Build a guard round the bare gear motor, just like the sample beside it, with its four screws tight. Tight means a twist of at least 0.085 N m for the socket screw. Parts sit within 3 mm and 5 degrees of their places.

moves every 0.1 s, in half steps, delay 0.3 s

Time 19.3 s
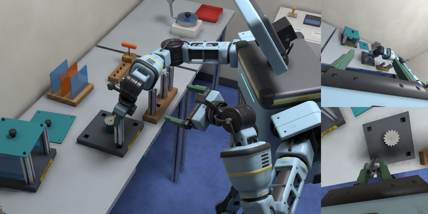C539 R462795590471595512538500592030e517747650 L516702508431529566555461574110e577746427

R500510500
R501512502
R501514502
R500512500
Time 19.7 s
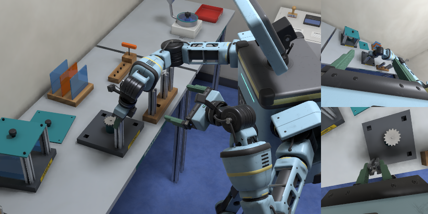C539 R462797590471595512538500593030e517747650 L516702508431529566555461574110e577746427

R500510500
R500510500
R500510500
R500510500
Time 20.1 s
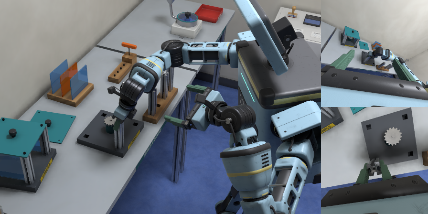C539 R462800590471595512538500592030e517748650 L516702508431529566555461574110e577746427

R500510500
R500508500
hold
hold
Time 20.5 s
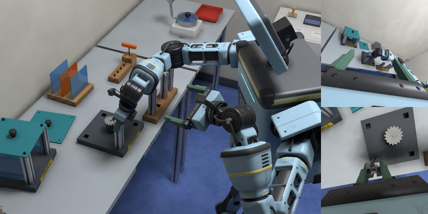C539 R462802590471595512538500592030e518749650 L516702508431529566555461574110e577746427

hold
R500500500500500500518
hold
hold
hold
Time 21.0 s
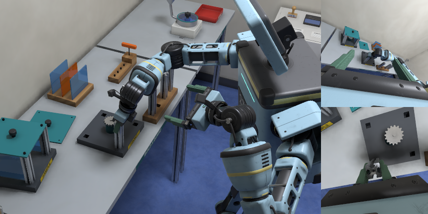C539 R462803590471595512538500592030e518750650 L516702508431529566555461574110e577746427

R500494500
R500482500
R500462500
R500436500
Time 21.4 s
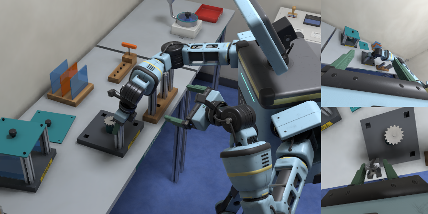C539 R462803590471595512538500592048e518750650 L516702508431529566555461574110e577746427

R502418503
R508414511e499454516
R516428530500502500506
R530452552
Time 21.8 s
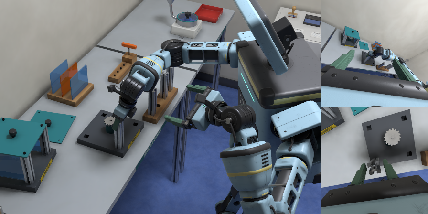C539 R462793590471595512538500593048e517744650 L516702508431529566555461574110e577746427

R542478570
R552494584
R556502590
R559504593
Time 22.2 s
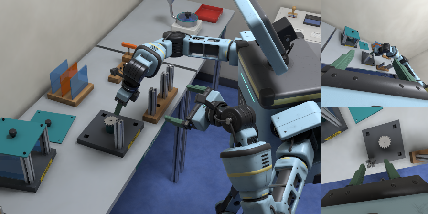C539 R467779598470595512539500592054e520739661 L516702508431529566555461574110e577746427

R559502593e568494589
R557504592e574490585
R556504593
R556506593
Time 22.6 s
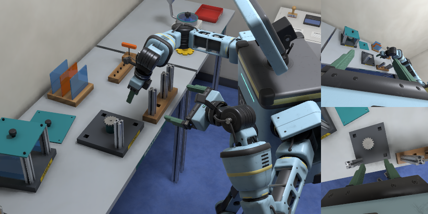C539 R481779620470595512539500592054e533739681 L516702508431529566555461574110e577746427

R557504592
R557502592
R556502593
R557504592
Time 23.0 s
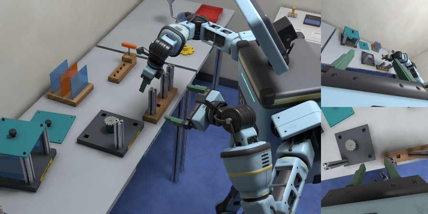C539 R493780640470595512539500592054e551738697 L516702508431529566555461574110e577746428

R557504592
R556504590
R550508582
R541518564
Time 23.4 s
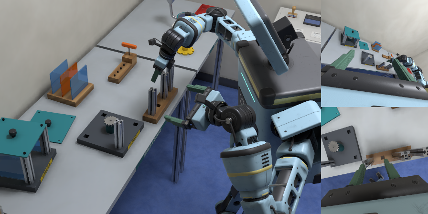C539 R505781660470595512539500592054e575733708 L516702508431529566555461574110e577746428

R527522545
R513522525e527500500
R505516511
R501508502
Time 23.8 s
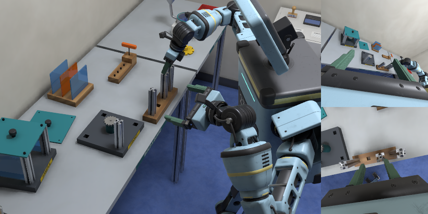C539 R513784674470595512539500592054e594728711 L516702508431529566555461574110e577746428

hold
hold
hold
R497504502
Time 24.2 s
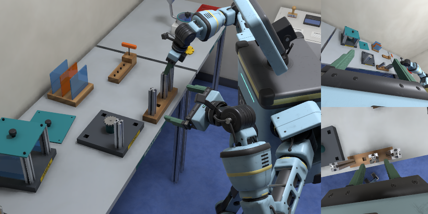C539 R514786676471595512539500592054e595729711 L516702508431529566555461574110e577746427

R494512502
R492522503
R491532504
R486540505
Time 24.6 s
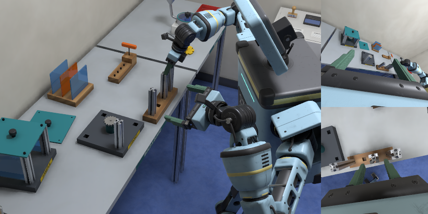C539 R514788676471595512539500592054e594729711 L516702508431529566555461574110e577746427

R485544506
R487542506
R489536505
R492526503
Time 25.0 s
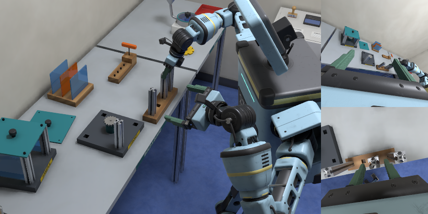C539 R511796677471595512539500592054e591730711 L516702508431529566555461574110e577746427

R494516502
hold
hold
R500500500499500498460
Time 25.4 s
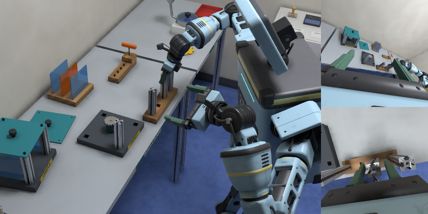C539 R509802678471595512539500592054e589731711 L516702508431529566555461574110e577746427

R500500500499500498460
R500500500500500500460
R500500500500500500466
hold
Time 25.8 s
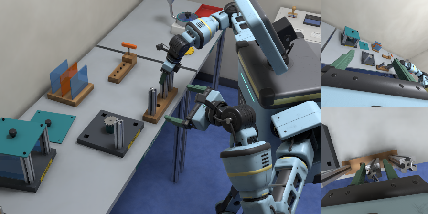C539 R509802678471595512539500592034e588731711 L516702508431529566555461574110e577746427

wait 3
R500488500
R500472500
R499444498
R496424498
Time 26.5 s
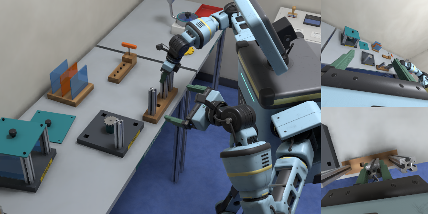C539 R509802678471595512539500592030e589731711 L516702508431529566555461574110e577746427

R481418491
R465426481
R438444468
R420462459
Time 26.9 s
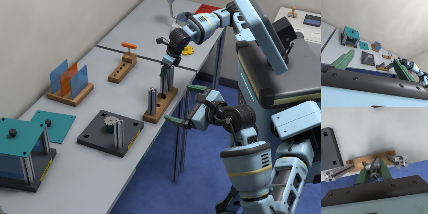C539 R508789678471595512539500592030e589730711 L516702508431529566555461574110e577746427

R411472453
R408472453e394510465
R407472451501500502500
R407472451
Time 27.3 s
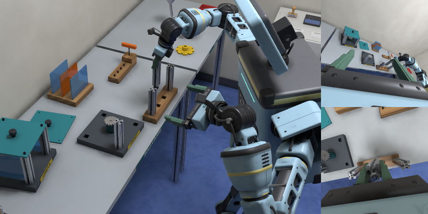C539 R495778670472595512539500592030e570734707 L516702508431529566555461574110e577746427

R407476451
R407476448
R414482443
R417492438
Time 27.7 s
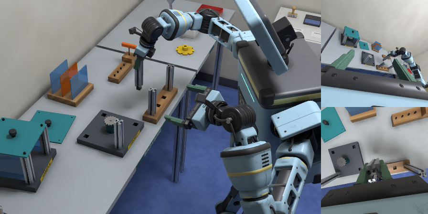C539 R474772660472595512539500592030e549735696 L516702508431529566555461574110e577746427

R425504428e432494428
R432512421501498502500
R434518417
R436520416
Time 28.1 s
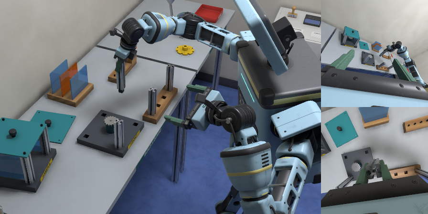C539 R456769647472595512539500592030e532735680 L516702508431529566555461574110e577746427

R436522416
R436520416
R438520419
R440522422
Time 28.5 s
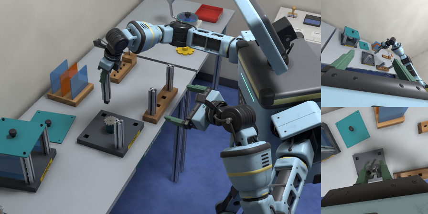C539 R440774626472595512538500592030e520735661 L516702508431529566555461574110e577746427

R448534434502500503500
R460546447
R476558470
R489562488
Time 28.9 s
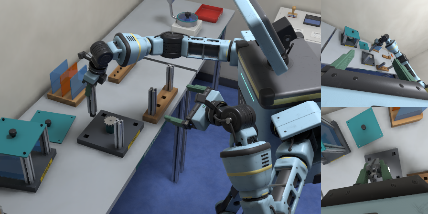C539 R429778611472595512538500592030e513735635 L516702508431529566555461574110e577746427

R494552499
R498534501
R500514500
hold
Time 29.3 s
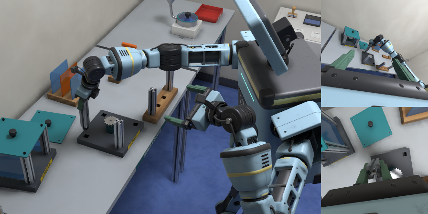C539 R425790605471595513538499592030e513739625 L516702508431529566555461574110e577746427

hold
R500500500
hold
R500502500
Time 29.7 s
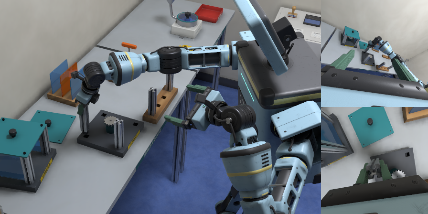C539 R425793605471595512538500592030e513740625 L516702508431529566555461574110e577746427

R500504500
R502508499
R503508498
R502510499
R502510499
R500510497
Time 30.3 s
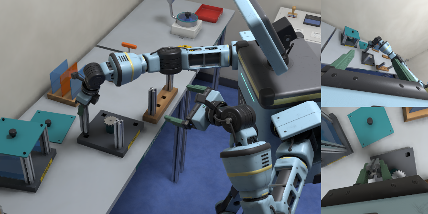C539 R425795605471595512538500592030e513741625 L516702508431529566555461574110e577746427

R500510500
R500510500
R500510500
R500512500
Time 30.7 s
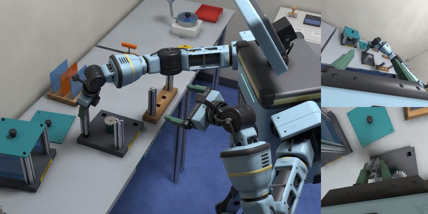C539 R425797605471595512538500592030e513743625 L516702508431529566555461574110e577746427

R500512500
R500510500
R500508500
R500510500
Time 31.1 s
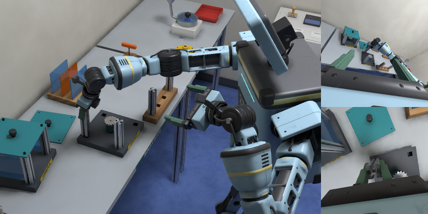C539 R425799605471595512538500592030e514744624 L516702508431529566555461574110e577746427

R500510500
R500510500
R500508500
R502508499
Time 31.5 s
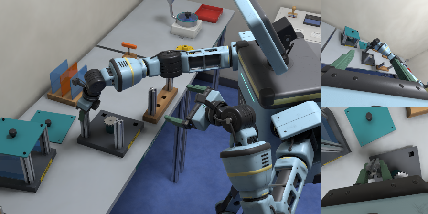C539 R425802605471595512538500592030e514745624 L516702508431529566555461574110e577746427

R502508499500498500500
hold
R500500500500500500500
hold
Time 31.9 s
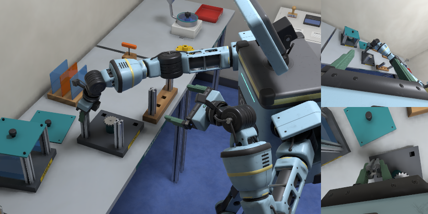C539 R425802605470595512538500592030e514745624 L516702508431529566555461574110e577746427

hold
hold
hold
hold
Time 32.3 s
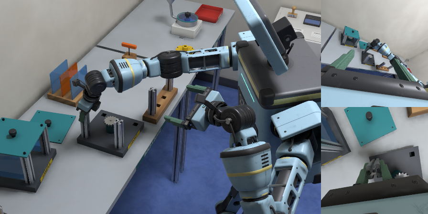C539 R425802605470595512538500593030e514745625 L516702508431529566555461574110e577746427

R500502500499500498518
hold
R500500500
hold
R500492500
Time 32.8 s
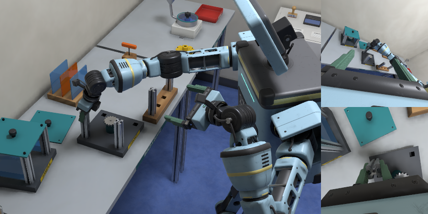C539 R425802605471595512538500593044e514745624 L516702508431529566555461574110e577746427

R500482500
R500462500
R500438500
R502420503
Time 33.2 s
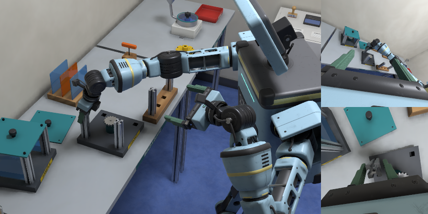C539 R425801605471595512538500593048e514744624 L516702508431529566555461574110e577746427

R512416506501500502500
R526430513
R543454523
R561478531499500498506e516504599
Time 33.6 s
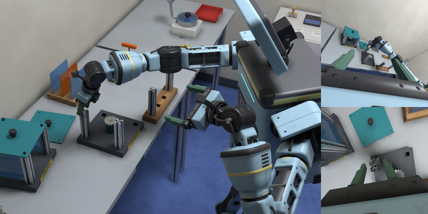C539 R426787605470595512538500593048e513738630 L516702508431529566555461574110e577746427

R576494539e526510606
R587502544e535516605
R591506546499502498500e541518600
R594510546e545516595
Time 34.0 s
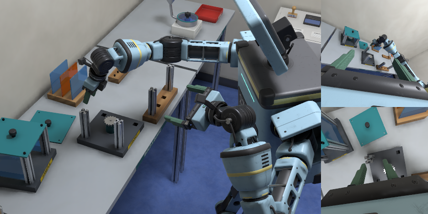C539 R436778611470594513538500593054e516739650 L516702508431529566555461574110e577746427

R594508546e549512587
R595506548e555508581
R597506547498500497500e560504578
R597508547e562502574
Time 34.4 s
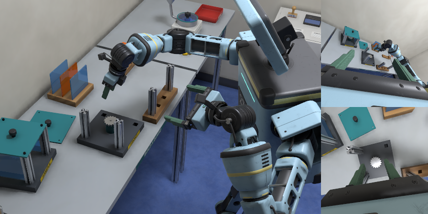C539 R458779622469594513538500592054e526742671 L516702508431529566555461574110e577746427

R595508548e564498570
R595508548
R594508546
R587510544
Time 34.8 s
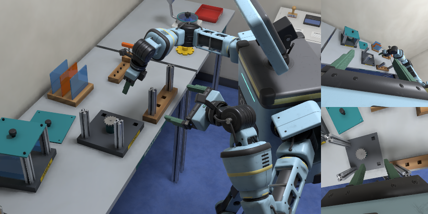C539 R476780631470595512538500592054e539742687 L516702508431529566555461574110e577746427

R571518535
R553526526
R529526514
R512518506
